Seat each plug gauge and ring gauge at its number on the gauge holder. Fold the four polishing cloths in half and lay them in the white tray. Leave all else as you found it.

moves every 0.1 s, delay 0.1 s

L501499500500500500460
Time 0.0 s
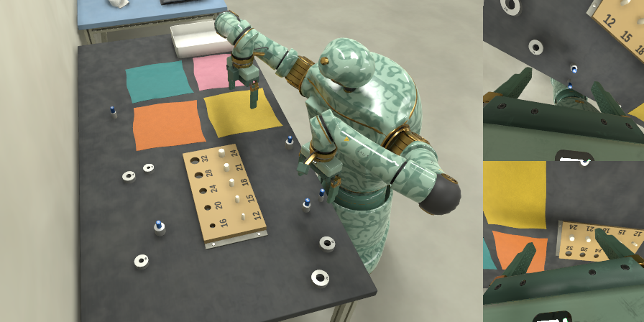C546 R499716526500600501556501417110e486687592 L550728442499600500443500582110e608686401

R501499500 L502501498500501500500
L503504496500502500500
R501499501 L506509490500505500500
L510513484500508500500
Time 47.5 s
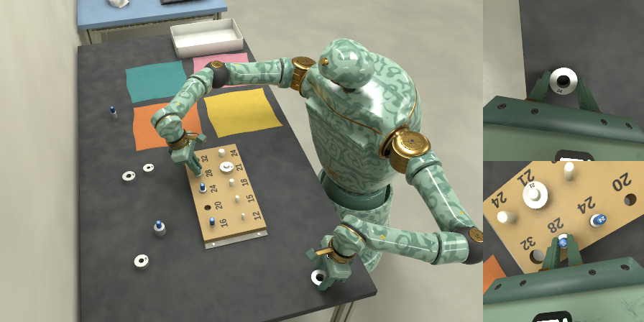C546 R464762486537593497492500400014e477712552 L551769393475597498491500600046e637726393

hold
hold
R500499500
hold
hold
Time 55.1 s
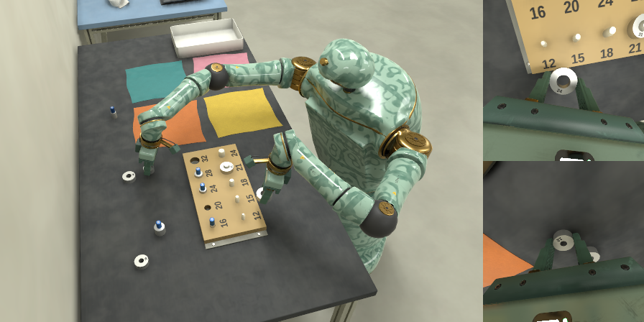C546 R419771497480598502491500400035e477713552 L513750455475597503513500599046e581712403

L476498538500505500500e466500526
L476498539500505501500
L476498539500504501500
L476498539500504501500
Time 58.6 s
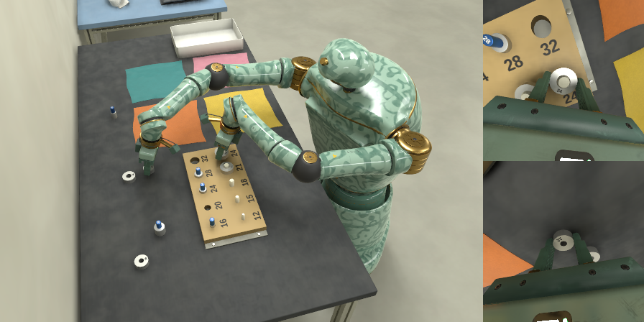C546 R419771497480598502491500400035e477713552 L480762509476597509533499594046e544720453

hold
hold
L501499500500500500500
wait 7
L501499500500500500511
hold
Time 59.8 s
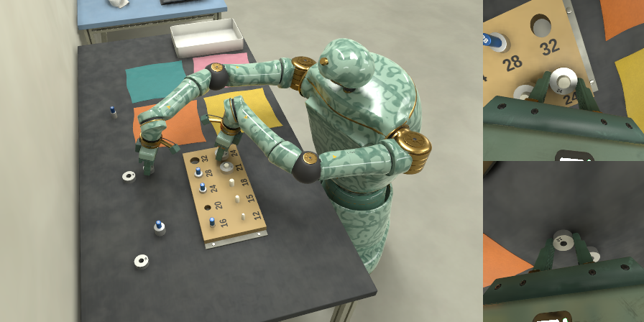C546 R419771497480598502491500400035e477713552 L480763509476597509533500594046e544720453

hold
hold
hold
L500496500
L500490500
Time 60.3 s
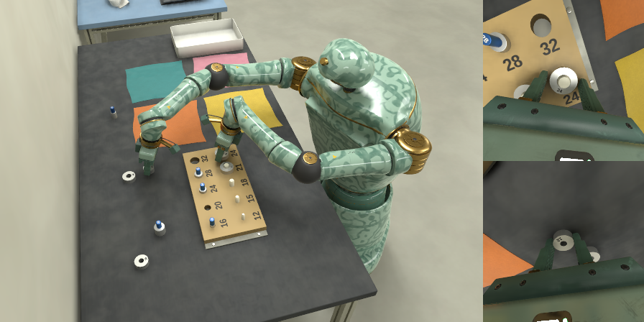C546 R419771497480598502491500400035e477713552 L481763509476597509533500594057e544720453

L501479500
L502470499
L507465493
L514466485500499499500
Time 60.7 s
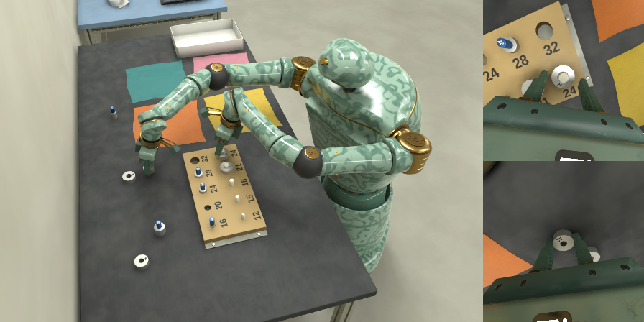C546 R419771497480598502491500400035e477713552 L481753508476597509534500594057e545715453

L521476476500496498500
L527486470499493496500
L530494467499493496500
L531496466500493496500
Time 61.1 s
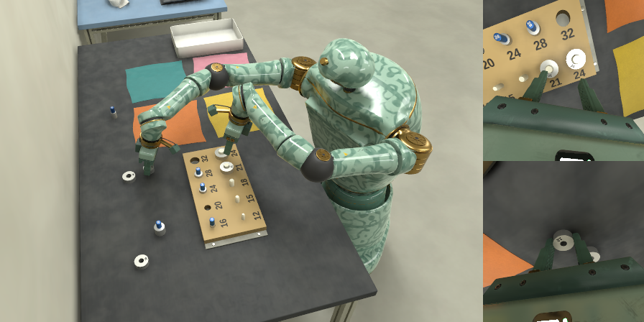C546 R419771497480598502491500400035e477713552 L490744498478597507527499596057e549708443

L531497466500494496500
L532496466500494496500
L532496466499494497500
L532497466499494497500e525496469
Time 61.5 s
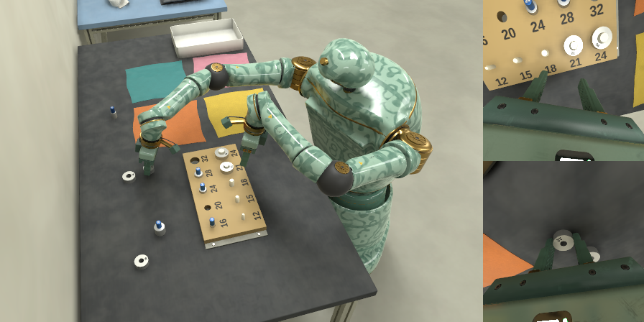C546 R419771497480598502491500400035e477713552 L502743484481598505519498598057e557704428

L531497466500494496500
L531497466500494496500
L531496466500493496500
L532496467500494496500
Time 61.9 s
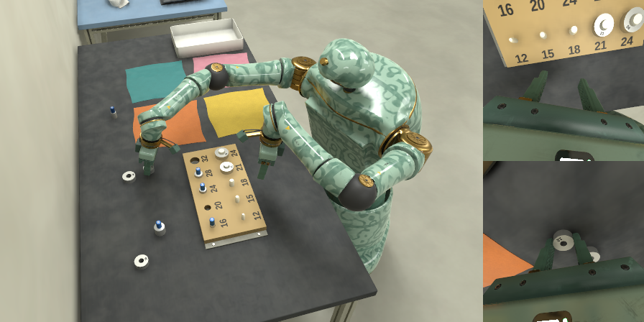C546 R419771497480598502491500400035e477713552 L515741469484599504510498599057e568702415

L532497467499494496500
L531497467499494497500
L531496466500493497500e536499480
L531496466500494496500e535502482
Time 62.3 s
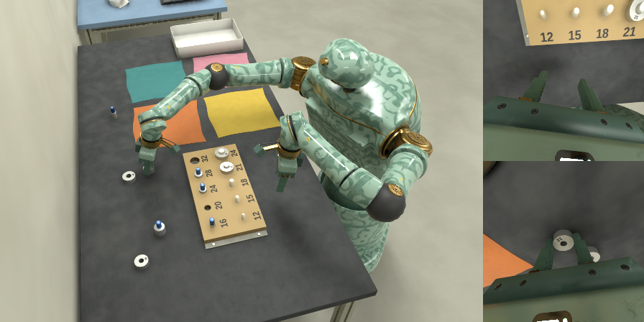C546 R419771497480598501491500400035e477713552 L527740455488599502501498600057e583699405

L531497466500494496500
L531496467499494497500
L532496467499494497500
L532496466500493496500
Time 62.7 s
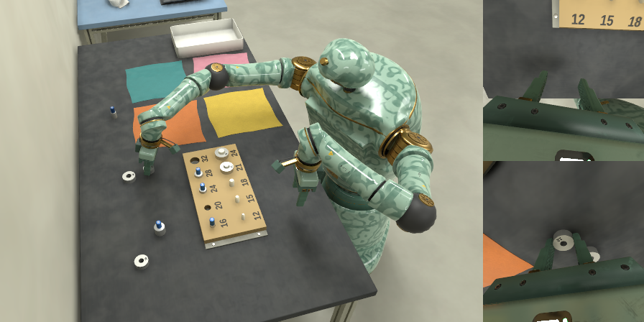C546 R419771497480598502491500400035e477713552 L540738441492600501492498600057e598700398

L531497466500493496500
L531497466499494496500
L532496467499494497500
L531496468500494497500
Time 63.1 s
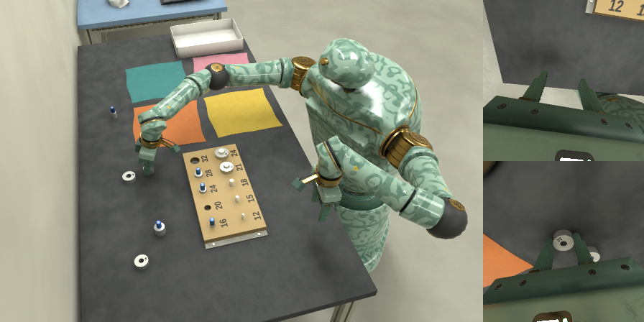C546 R419771497480598502491500400035e477713552 L552737427496600500483499599057e615700395

L528497470500494497500
L523497474500495497500
L517498482499497498500
L511499489499498498500
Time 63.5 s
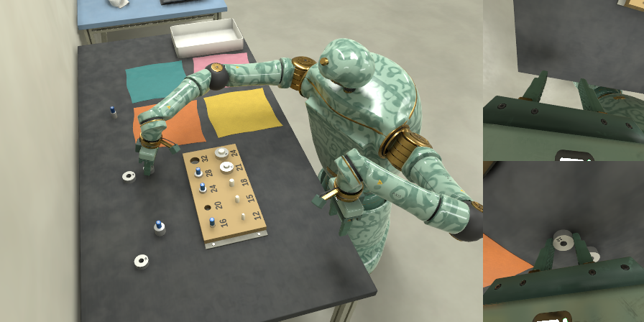C546 R419771497480598502491500400035e477713552 L563736415499600500476499597057e628702394

hold
L501499499
hold
hold
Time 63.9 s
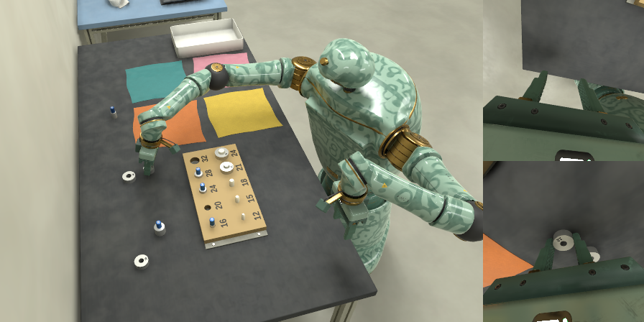C546 R419771497480598502491500400035e477713552 L565735413501600500475501597057e631703394

R500495501
R500488501
R501477500
R502467499
R506461497
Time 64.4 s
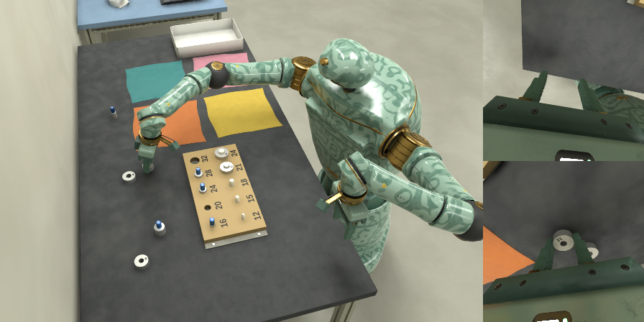C546 R419766497480598501491500400035e477711552 L565735413501600500475501597057e631703394

R511460494500499501500
R522471486500496500500
R533485479500493500500
R539495474500492500500
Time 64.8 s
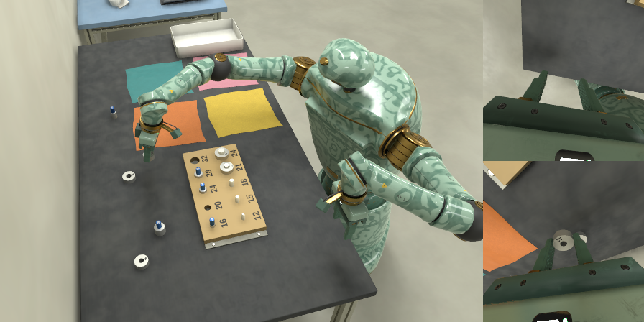C546 R424752494479598501494500400035e479703551 L565735413501600499475501597057e630703394

R540498474500492500500
R540499474500492500500
R540499474500493500500
R540499474500493499500
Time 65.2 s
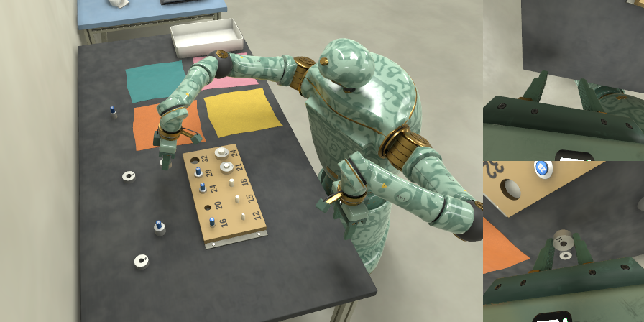C546 R440751483479598499505500400035e480700550 L565735413501600500475501597057e630703394

R540499474500493499500
R540499474500492500500
R540499474500492500500
R541499474500492500500
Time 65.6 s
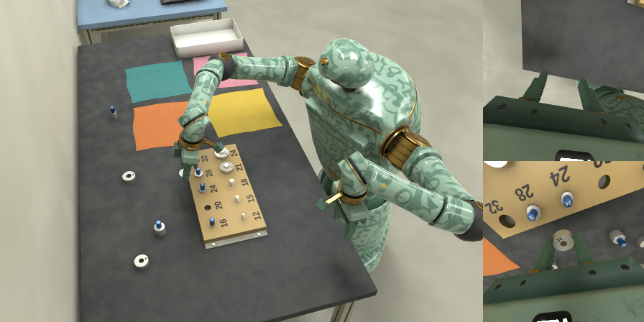C546 R456751471479598497515500401035e482698544 L565735413501600500475501597057e630703394

R540499474500493500500
R540499474500493500500e510502479
R540499474499493500500
R540500474499493499500
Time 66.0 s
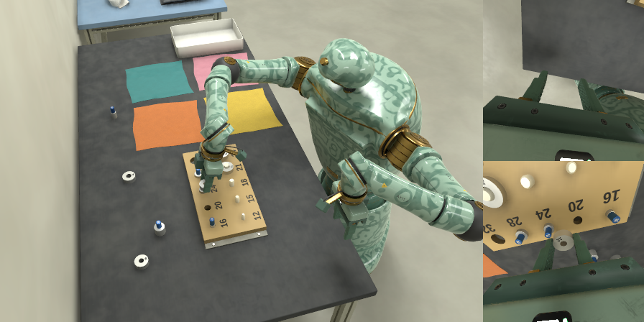C546 R472751460479598495526501403035e486698535 L565735413501600499475501597057e630703394

R540499475500493500500
R540499475500492500500
R539500475500492500500
R532505479500494500500
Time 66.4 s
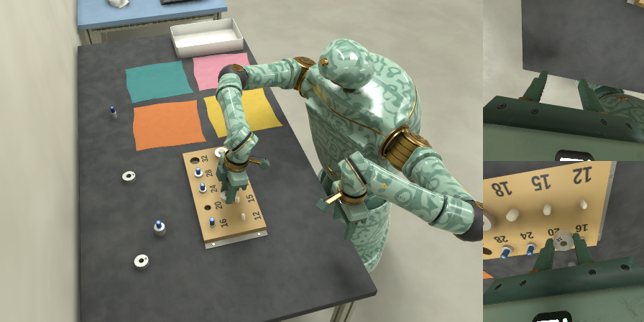C546 R489751449480598493536500407035e492698525 L565735413501600499475501597057e630703394

R524511485500496500500
R513513492
R504511498499499500500
R500506501
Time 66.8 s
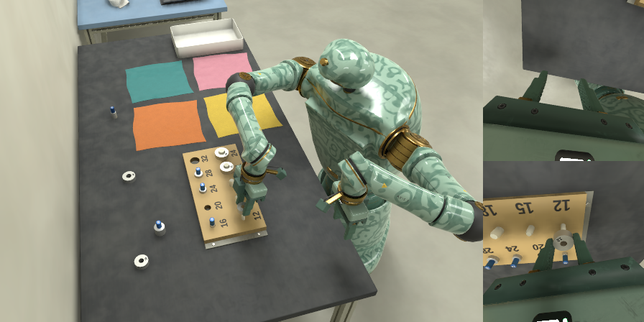C546 R499755442481598492542501409035e497700518 L565736413501600500475501597057e630703394

R500502501
hold
hold
hold
R500500500
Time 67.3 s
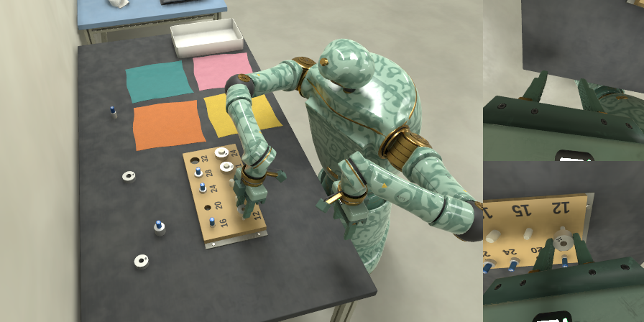C546 R499757442481598491542500409035e497701518 L565735413501600500475501597057e630703394

R501502500
R501504500
R500504500
R500504500
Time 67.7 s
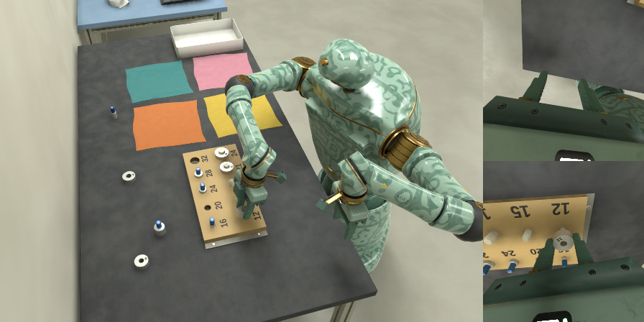C546 R499758441481598491543500409035e497702518 L565735413501600500475501597057e630703394

R501504501
R501504501
R500505501
R500505500
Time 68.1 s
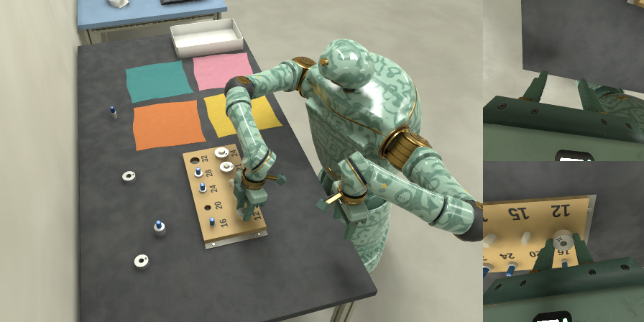C546 R499760442481598491542500409035e496703518 L565735413501600500475501597057e630703394

R500505500
R500504500
R500504501
R500504501
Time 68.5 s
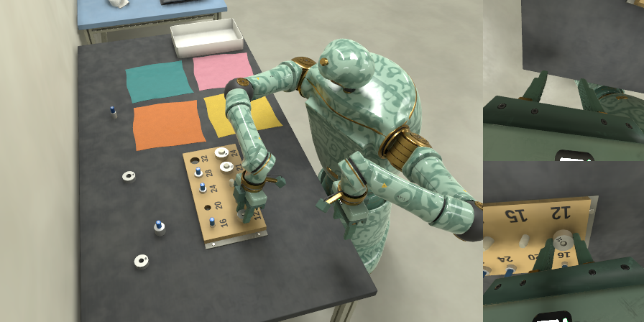C546 R499763441481598491543500409035e496704518 L565735413501600500475501597057e630703394

R501505501
R501505500
R501504500
hold
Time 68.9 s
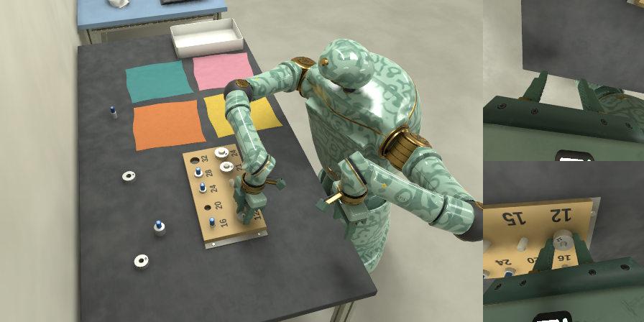C546 R499765441481598491542500409035e496706518 L565735413501600500475501597057e630703394

hold
R500499500500500500500
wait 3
R500500500500500500513
hold
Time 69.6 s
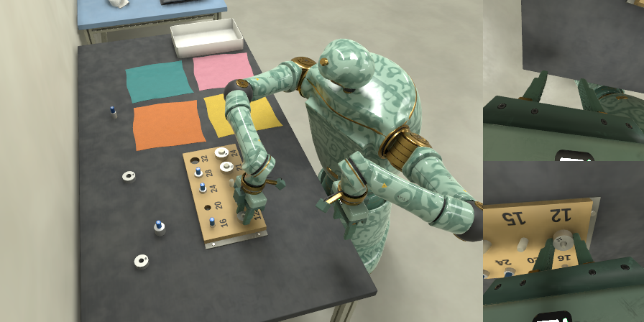C546 R499765441481598491542500409038e496706518 L565735413501600500475501597057e630703394

hold
R501496501
R501492501
R501484501
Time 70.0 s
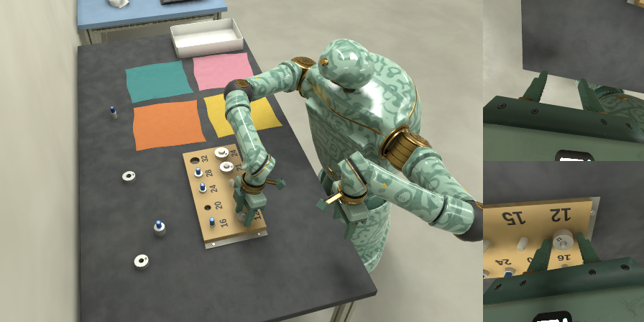C546 R499764441481598491542500409048e496706517 L565735413501600500475501597057e630703394

R500475501
R500469501
R501468500
R501475500
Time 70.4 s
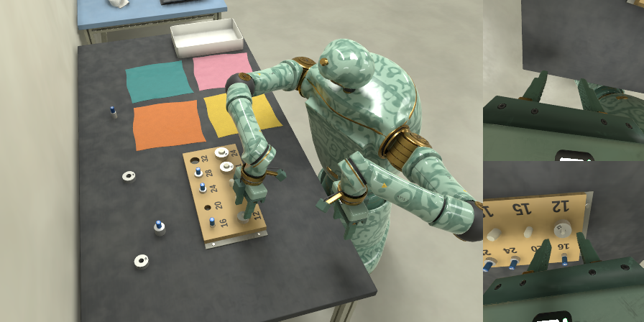C546 R499754442481598491542500409048e497700518 L565735413501600500475501597057e630703394

R501483500
R501492501
hold
R500499501
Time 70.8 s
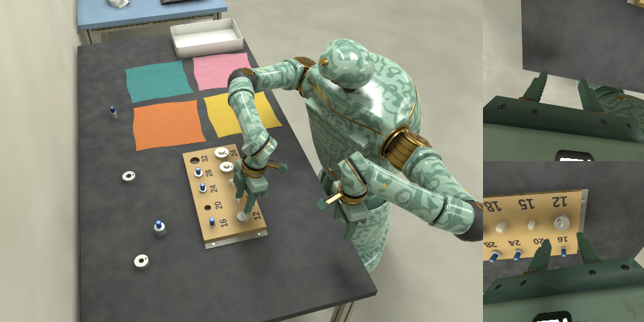C546 R499748441481598491542500409048e499696518 L565735413501600500475501597057e630703394

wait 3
R500500501
R499500503 B501500502
R497499507500501500500 B502501505
R495499510500502500500 B503502508
R495499513500502500500 B503503511
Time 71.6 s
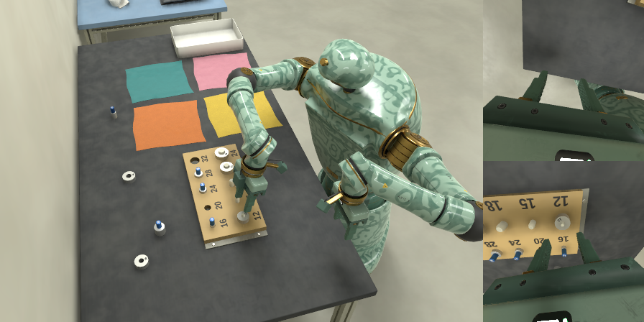C546 R499748442481598491542500409048e498696518 L565735412501600499474501597057e631703394

R493499516500503500500 B504503514
R492499519500503500500 B505503516
R490500522500504500500 B506504518
R489500524500504500500 B506505520
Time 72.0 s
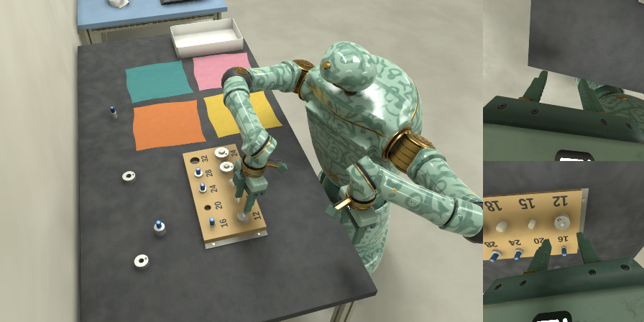C546 R499748442481598491542500409048e493695518 L570735409501600500470501595057e636703393

R489499525501504500500 B507505521
R489499527501504500500 B507505523
R488499528500505500500 B507505523
R488499529500505500500e484502524 B507505524
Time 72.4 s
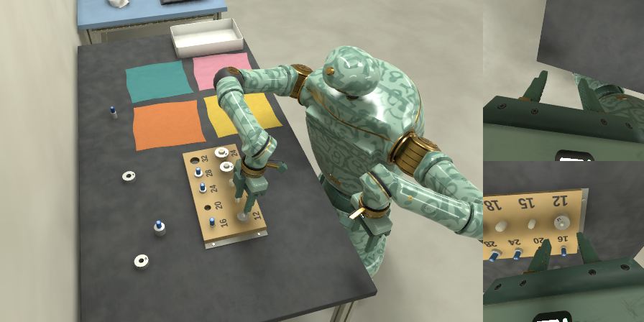C546 R499748441481598491543500410048e487693516 L577735403501600500465501593057e644703391

R488499529501505500500 B508505524
R487500528501505500500 B508505523
R488500526500504500500 B507505522
R489499526500504500500 B507505522
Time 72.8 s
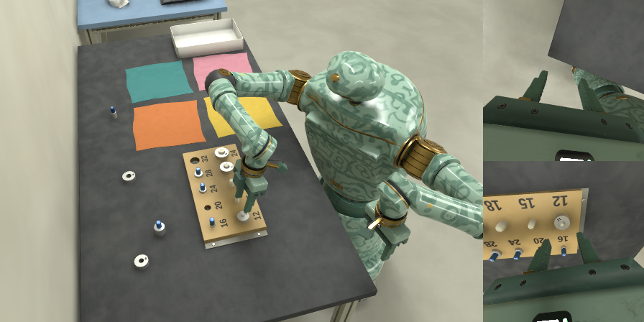C546 R499748441481598491542500409048e481694513 L585736396501600500458501591057e653703390

R490499524501504500500 B506505520
R491500521501504500500 B506504518
R492500518500503500500 B505504516
R493499516500503500500 B504503514
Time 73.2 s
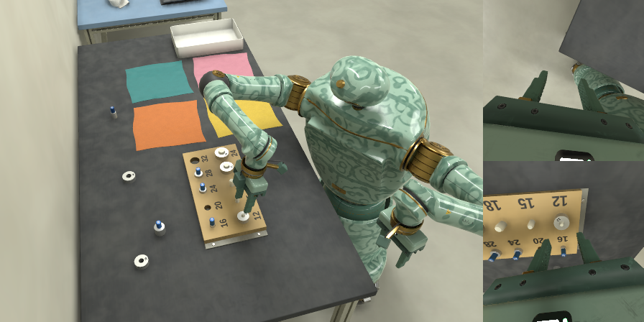C546 R499748441481598491542500409048e477694511 L592736392501600500453500588057e661703389

R494499513 B503502511
R496499510500501500500 B503502508
R497500507500501500500 B502501505
hold
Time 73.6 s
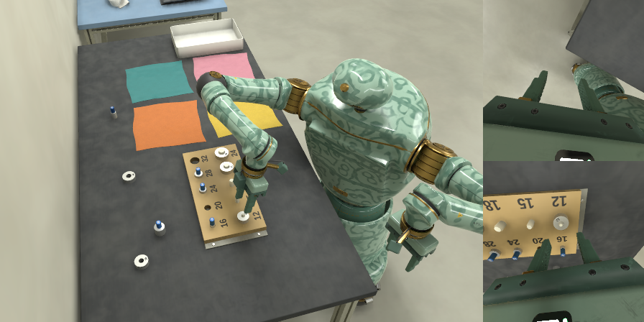C546 R499748441481598491543500410048e476694510 L597735389501600500450501587057e665703389

hold
hold
R501499500
hold
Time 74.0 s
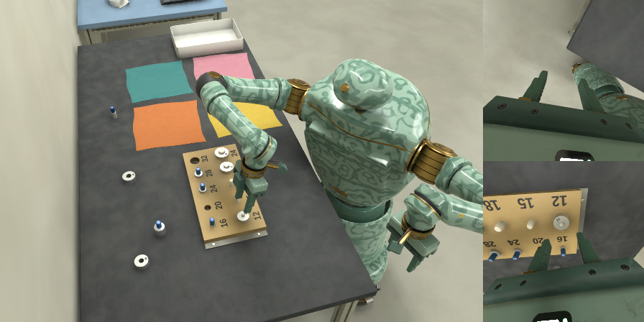C546 R499748441481598491543500410048e475694510 L597735389501600500450501586057e666703389

hold
hold
R496499500500501500497
R489499499500502499500
R479499498500504499500
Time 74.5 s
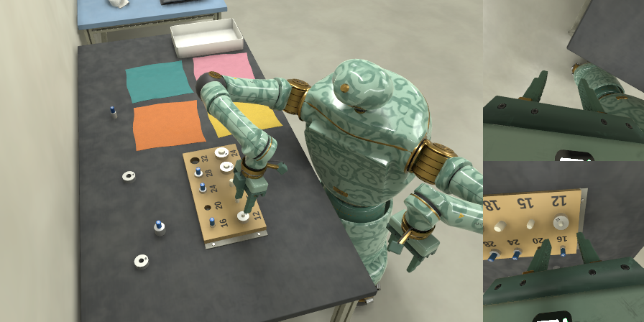C546 R499748441481598491542500409045e475694510 L597735389501600500450501586057e666703389

R470500497500505499500
R462499496500507498500
R457499495501508498500
R454499495501508498500
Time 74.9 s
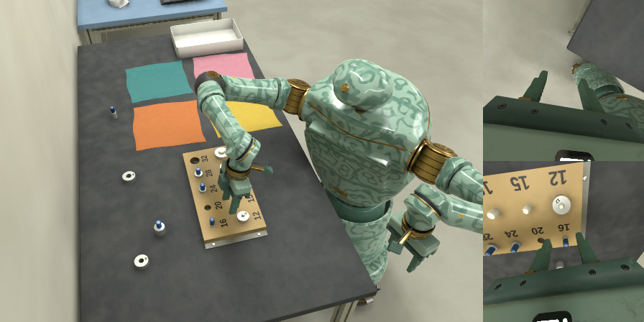C546 R487748440483598493536499407045e474695513 L597735389501600500450501586057e666703389

R454499495500508498500
R454499496500508498500
R454499495500508498500
R454499494500508499500
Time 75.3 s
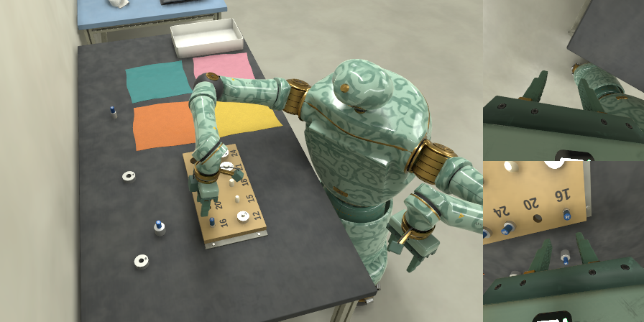C546 R468748438486599496524499403045e473696513 L597735389501600500450501586057e666703389

R455499494501508499500
R455499495501509498500
R457500495500508498500
R465508496500506499500
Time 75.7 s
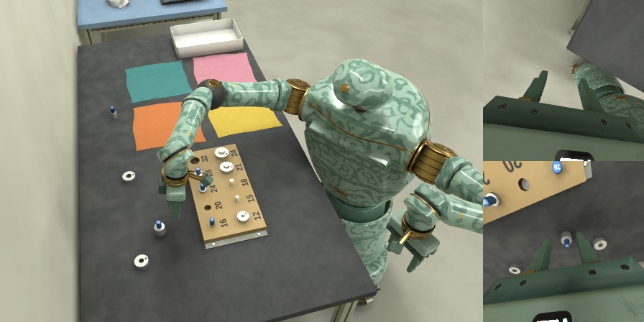C546 R448747436489599499512500401045e475698506 L597735389501600500450501586057e666703389

R477516497500504500500
R488516498
R496512499500501501500
R500506500
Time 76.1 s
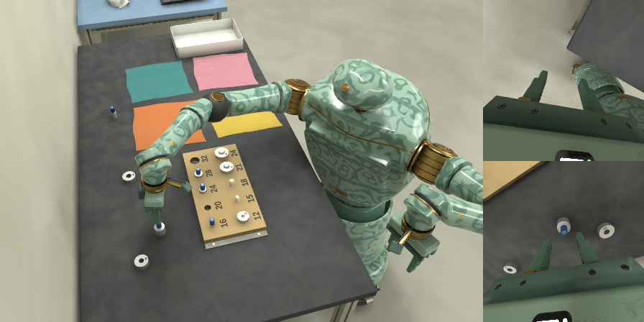C546 R437753434490600499506500400045e478703498 L597736389501600500450501586057e666703389

hold
hold
hold
R501501500
R501504500
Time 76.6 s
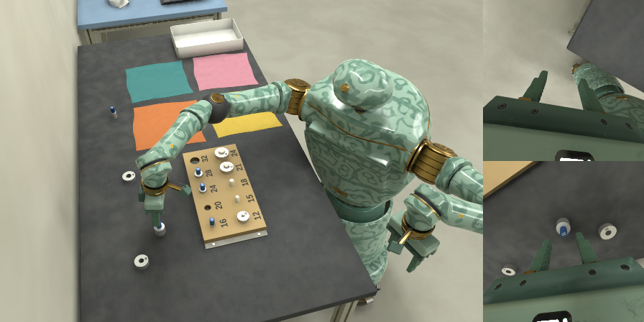C546 R437754434490599500505500400045e477704498 L597735389501600500450501586057e666703389

R500510500
R500514500
R500516500
R500515500
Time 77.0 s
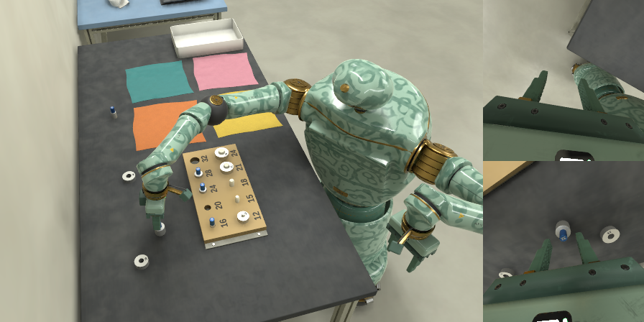C546 R437759434490599500505500400045e477706498 L597735389501600500450501586057e666703389

R501512501
R501507501
R500502501
hold
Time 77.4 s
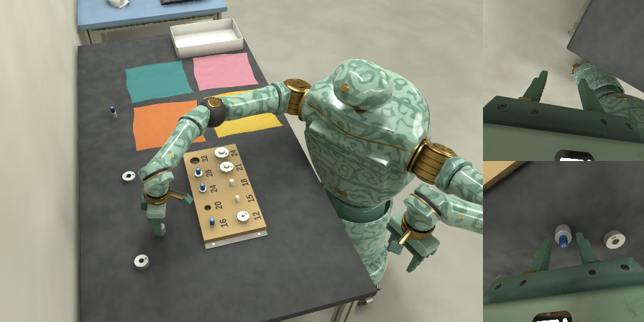C546 R437764434490599500505500400045e476709499 L597735389501600500450501586057e666703389

hold
R500500500500500500460
R500499500500500500460
R501499501500500500460
R501499501500500500485
hold
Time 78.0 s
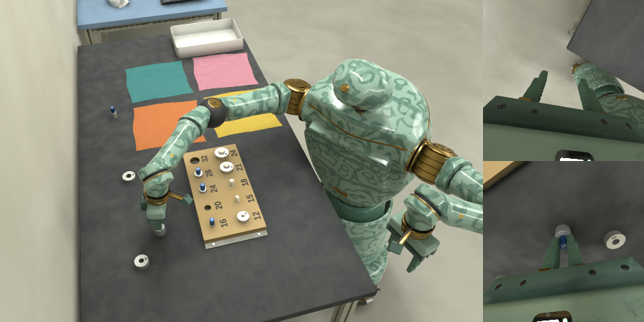C546 R437764434490599500505500400014e476709499 L597735389501600500450501586057e666703389

hold
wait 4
R500494500
R500488500
R501478501
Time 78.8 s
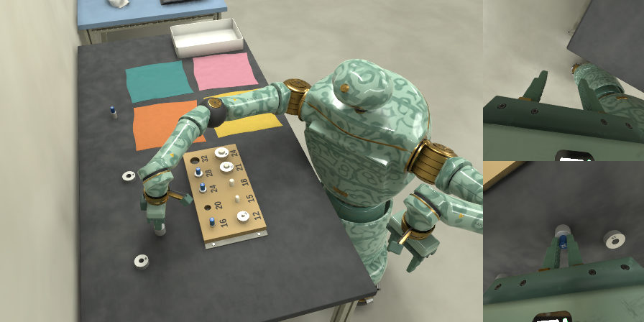C546 R437763434490599500505500400014e476709499 L597735389501600500450501586057e666703389

R501468502
R503462507
R505462514
R508474527500502500500
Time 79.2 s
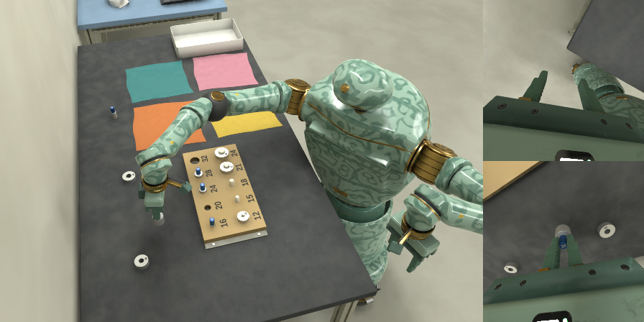C546 R438750436490599500505500400014e477702499 L597736389501600500450501586057e666703389

R511488538500503500500
R512497544500504500500
R513499544500504499500
R514500545500503499500
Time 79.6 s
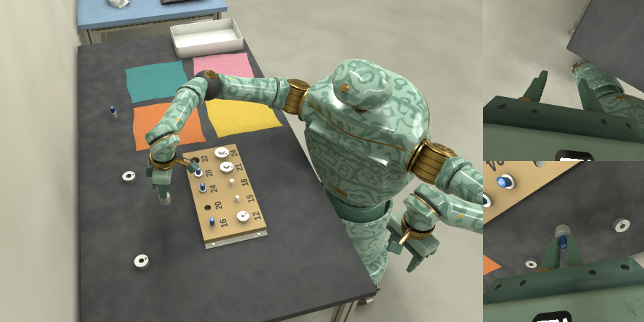C546 R442745451489599500501500400014e472697517 L597735389501600500450501586057e666703389

R514500545500503499500
R513500545500503500500
R513500545500504500500
R514500544501504499500
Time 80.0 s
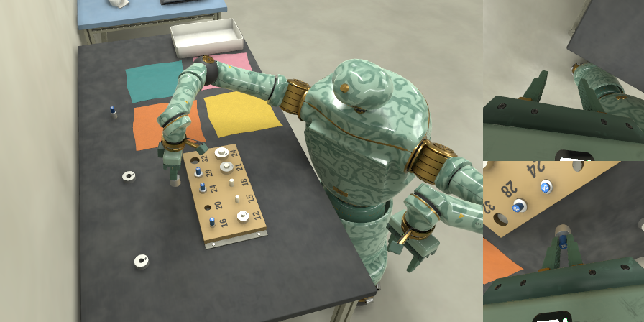C546 R448745469489599500497499400014e469698537 L597735389501600500450501586057e666703389

R514500545501503499500
R513500545501503500500
R513500544500503500500
R513502544500504499500
